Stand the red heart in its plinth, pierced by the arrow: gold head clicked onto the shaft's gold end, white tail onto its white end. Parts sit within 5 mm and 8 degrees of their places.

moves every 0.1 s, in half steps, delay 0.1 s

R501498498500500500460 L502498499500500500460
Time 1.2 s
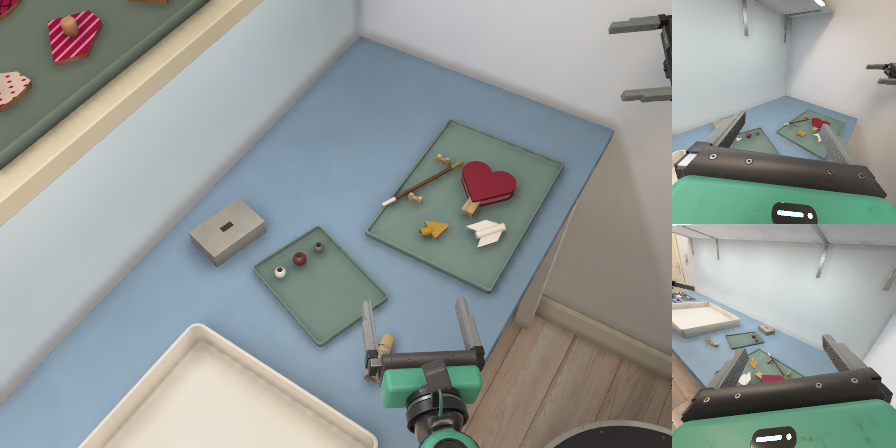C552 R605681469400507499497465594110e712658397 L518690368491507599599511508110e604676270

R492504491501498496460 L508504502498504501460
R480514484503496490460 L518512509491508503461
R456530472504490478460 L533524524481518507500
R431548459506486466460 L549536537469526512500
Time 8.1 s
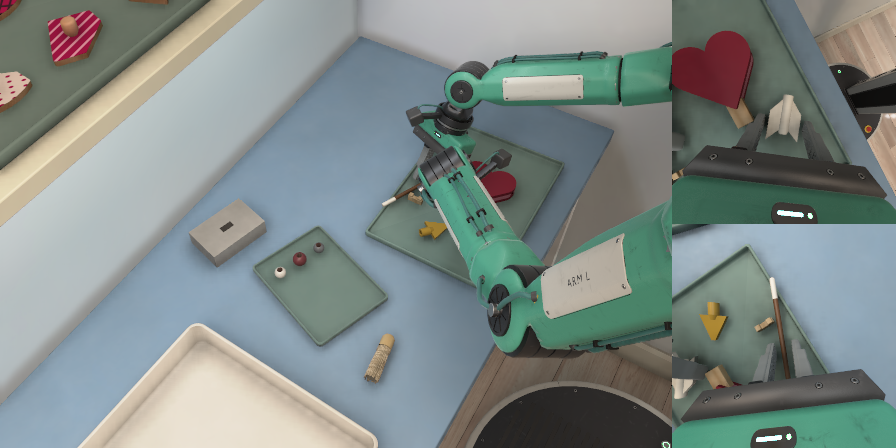C552 R532755471467591476442501582024e632671452 L559755443540591514533500406056e551669350

hold
R501498498
R501500498500500500477 L501500498500500500460
L501500498500500500460
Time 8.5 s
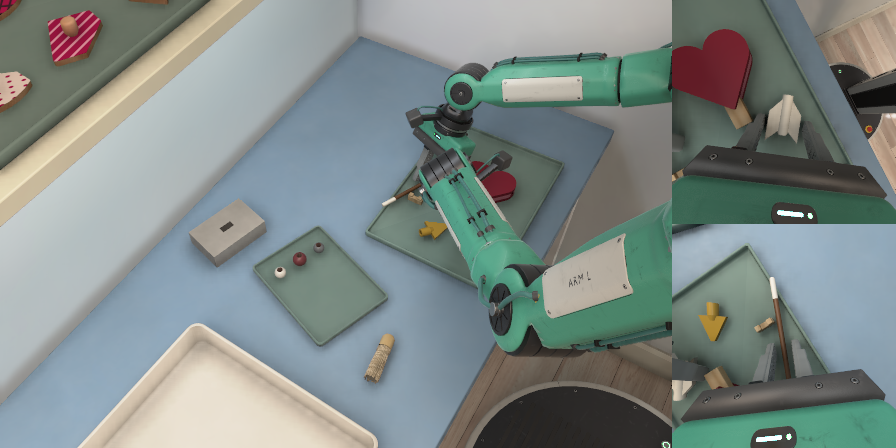C552 R532755471467591476442501582024e631671452 L559755443540591514533500406056e551668350

L501500498500500500460
L501500498500500500490
L501500498500500500490
L501500498500500500490
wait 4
R501490498 L501486498
R501480498e505498510 L499472498
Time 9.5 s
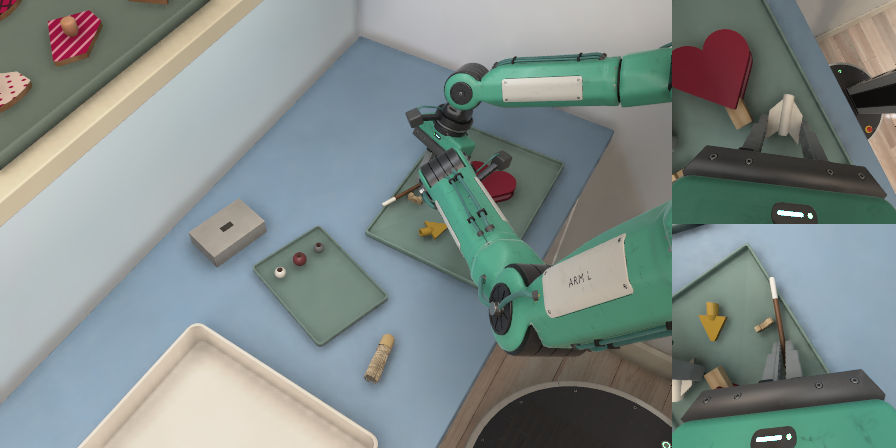C552 R532755471467591476442501582006e631671452 L559755443540591514533500406045e551668350

R499464498 L490452499502498501500e481502480
R499454498 L475440499504496501500
R492446500502498501500 L448436501507492504500
R483446501502496501500 L420446502510486507500
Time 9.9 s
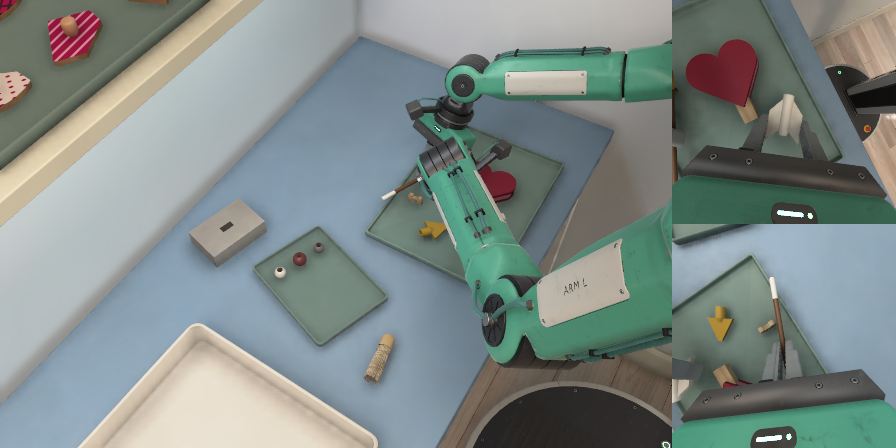C552 R532749471467591476442501582006e634671454 L557747443539591516535502406045e548669346

R468446503504494501500 L399454504514484508500
R456448508506492502500 L390458505516482509500
R450450508506490500500 L386460506516482509500
R450450508506490500500 L384460505516482509500e457488483
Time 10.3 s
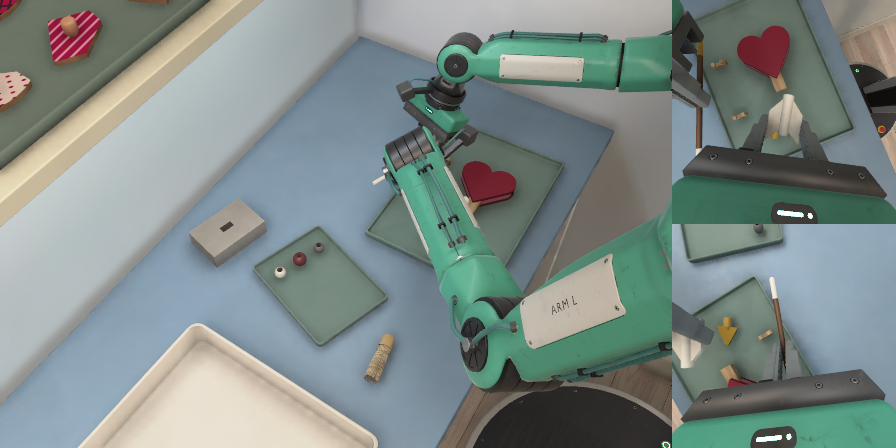C552 R526739472467592477439498579006e631670456 L538737444532591528544512411045e541669339

R447448509506490502500 L386460504516482509500e456486485
R447448511506490502500 L384460504516480511500e460484488
R449448510506490502500 L386460504516482511500e465484492
R449448510508490502500 L388460505516482511500e466484496
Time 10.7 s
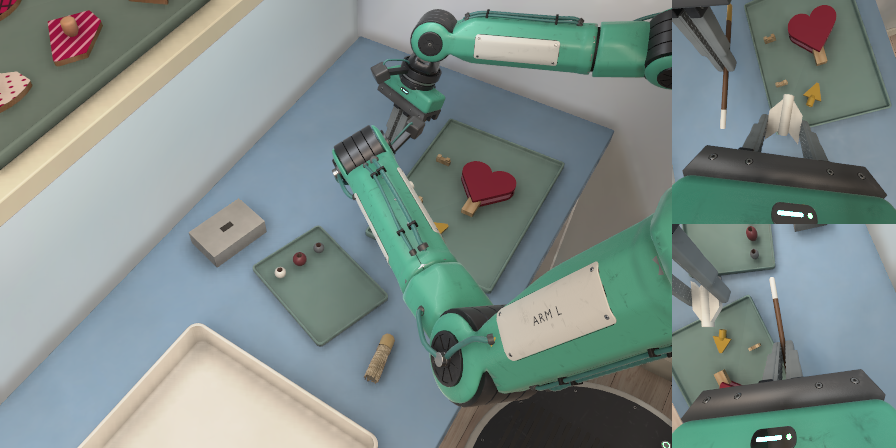C552 R515729475469593479433495574006e621666460 L513729446522588541554524420045e533666336

R449448510508490502500 L386458504516482511500
R449450510506490502500 L388458505516482509500
R451454504506492502500 L389458503516482509500
R454462499506492502500 L395462502514482508500
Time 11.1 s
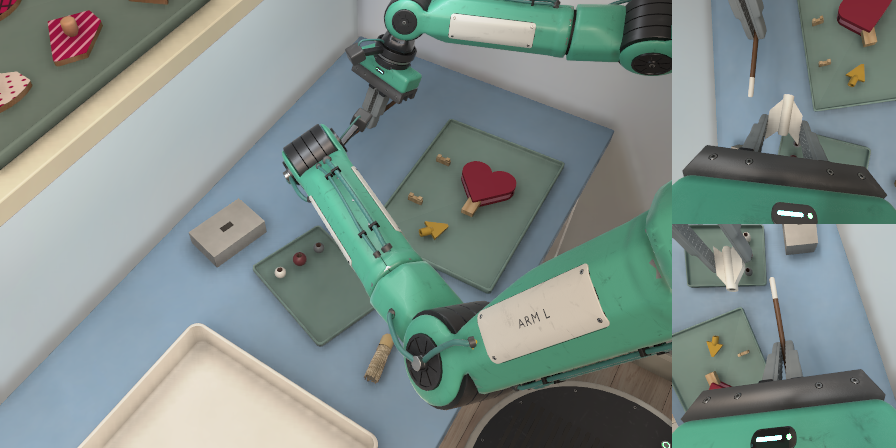C552 R504718477469593481428490569006e611662463 L489721447510584553562537430045e526663335

R462474489 L414468502512486508500
R470484483502498501500 L441476501508490507500
R480494482 L469486499505494506500
R487496486 L488492499
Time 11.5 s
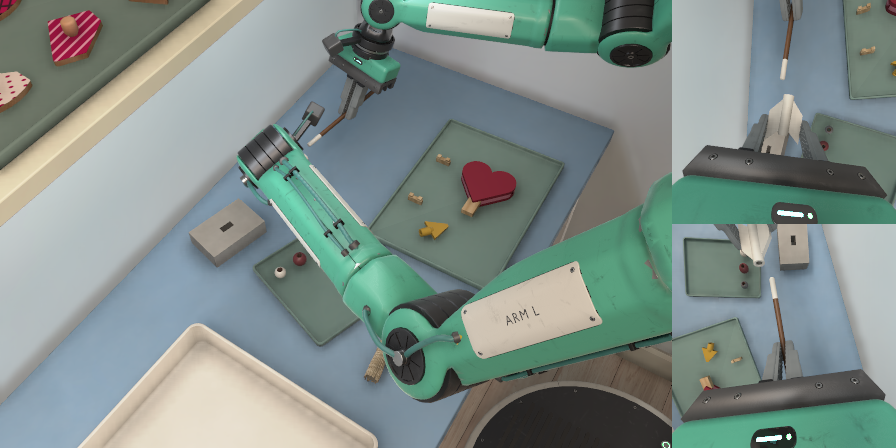C552 R495713476469593482426488566006e603658463 L471715448500579561566545440045e521660336

hold
R501498496
hold
hold
hold
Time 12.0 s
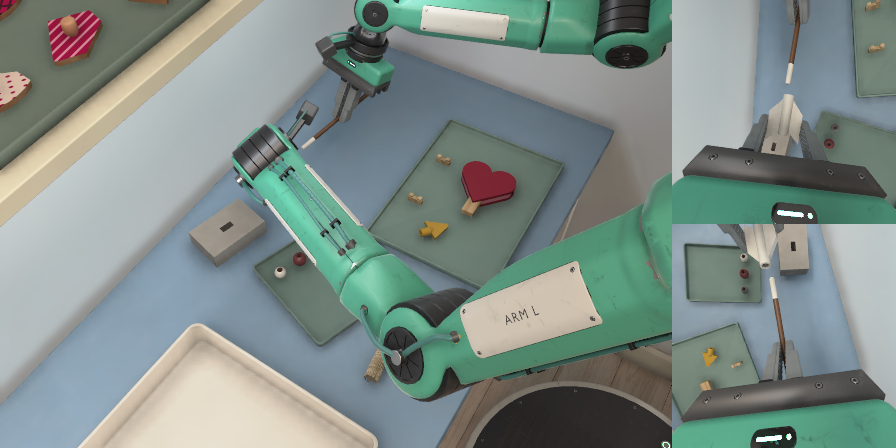C552 R494713474469593482426488566006e602658462 L469714448498579561566547442045e521660336

hold
hold
L504496499
R504498501
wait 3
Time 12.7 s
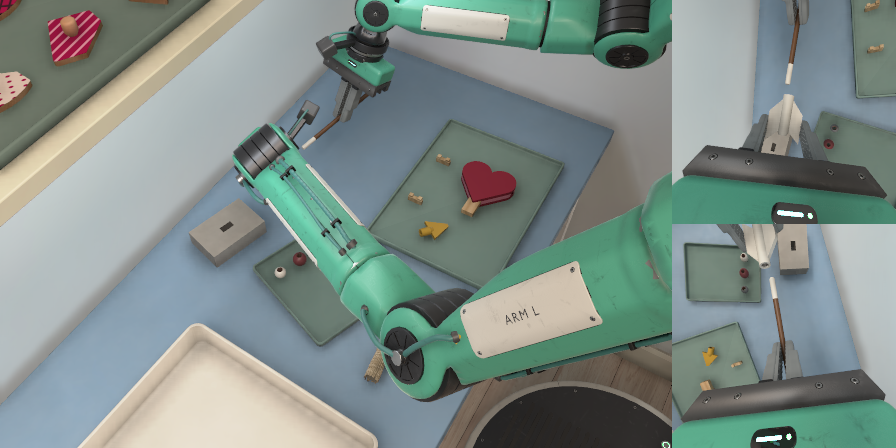C552 R494713474469593482426488566006e602658462 L469714448498579561566547442045e521660336

R502498494
R500498492500498500500
R500498487 L502498499
R496496484e491496502
R492498479499500502500
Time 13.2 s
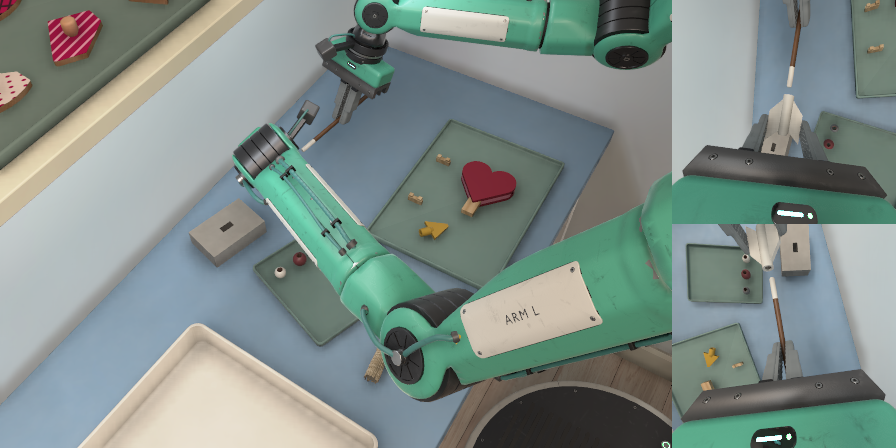C552 R493713472469593482425488565006e602658461 L469714448498579561566547442045e521660336

R489498480
R485498479
R483498478
R482498476
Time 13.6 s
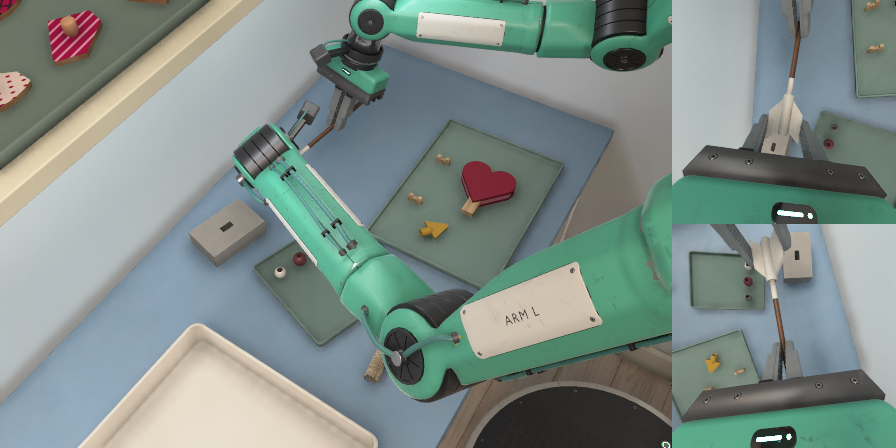C552 R491713469469593482425488565006e600658460 L469714448498579561566547442045e521660336

R483498478500500500500
R482498476
R481498473
R481498473
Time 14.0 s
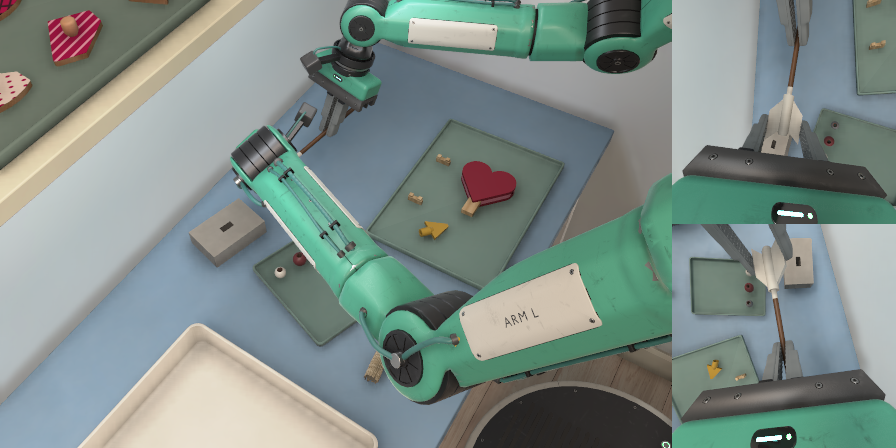C552 R488713465469593482425488565006e597657458 L468714447497580561567547442045e521660335

R482496476
L518496516503502497500
hold
hold
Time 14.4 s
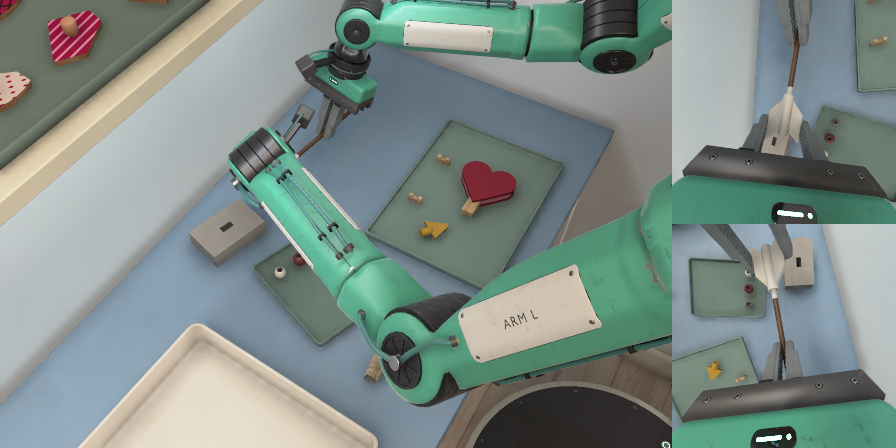C552 R487714465470594483425488565006e595656457 L467714446497580560567546442045e521660335

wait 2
R495496488498500501500 L512496510502500499500
R499498496500500500516 L504498501501500498500
R501498498 L502498501
R502500499500500500500 L502498501500500500500
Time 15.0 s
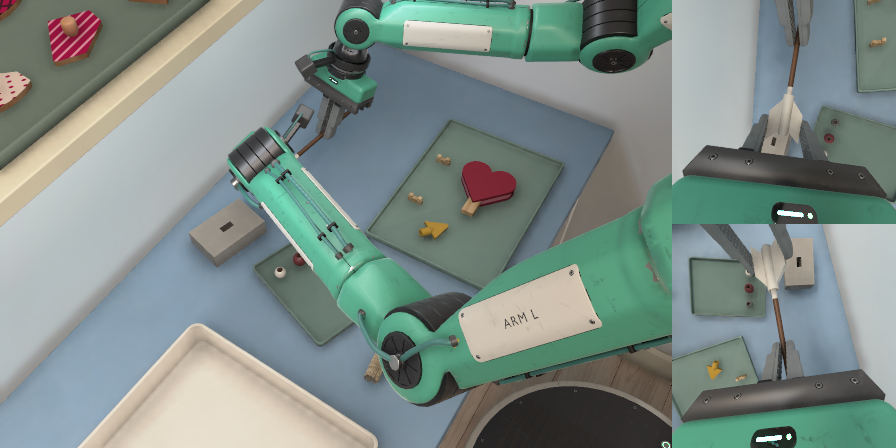C552 R487713464471594483425488565008e595656457 L467714446497580560567546442045e520660335

hold
R504496499500500500518
R506484502
R513472506
